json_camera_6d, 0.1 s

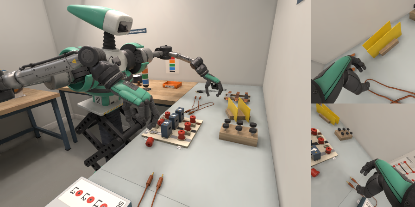R -43 58 485, 5 93 36, 99 1 -17, 38, tips 15 20 124, 23 73 126, 6 74 125, -10 40 66, -21 39 60. L 361 -57 1039, 7 94 35, -96 -3 28, 39, tips 15 -20 124, 24 -74 125, 6 -74 125, -10 -40 66, -21 -39 59. Base. Camera 1216, -6 -93 -36
{"right": {"position": [-0.043, 0.058, 0.485], "rotation": [0.158, -0.364, 0.918, 0.986, 0.007, -0.167], "gripper": 0.038, "thumb": [0.015, 0.020, 0.124], "index": [0.023, 0.073, 0.126], "middle": [0.006, 0.074, 0.125], "ring": [-0.010, 0.040, 0.066], "little": [-0.021, 0.039, 0.060]}, "left": {"position": [0.361, -0.057, 1.039], "rotation": [-0.271, 0.352, -0.896, -0.960, -0.034, 0.278], "gripper": 0.039, "thumb": [0.015, -0.020, 0.124], "index": [0.024, -0.074, 0.125], "middle": [0.006, -0.074, 0.125], "ring": [-0.010, -0.040, 0.066], "little": [-0.021, -0.039, 0.059]}, "base": [0.000, 0.000, 0.000]}

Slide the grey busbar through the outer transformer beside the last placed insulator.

{"right": {"position": [-0.042, 0.059, 0.485], "rotation": [0.158, -0.364, 0.918, 0.986, 0.008, -0.166], "gripper": 0.038, "thumb": [0.015, 0.020, 0.124], "index": [0.023, 0.073, 0.126], "middle": [0.006, 0.074, 0.125], "ring": [-0.010, 0.040, 0.066], "little": [-0.021, 0.039, 0.060]}, "left": {"position": [0.412, -0.069, 1.080], "rotation": [-0.341, 0.348, -0.874, -0.938, -0.061, 0.341], "gripper": 0.039, "thumb": [0.015, -0.020, 0.124], "index": [0.024, -0.075, 0.125], "middle": [0.006, -0.074, 0.125], "ring": [-0.010, -0.040, 0.066], "little": [-0.021, -0.039, 0.060]}, "base": [0.000, 0.000, 0.000]}
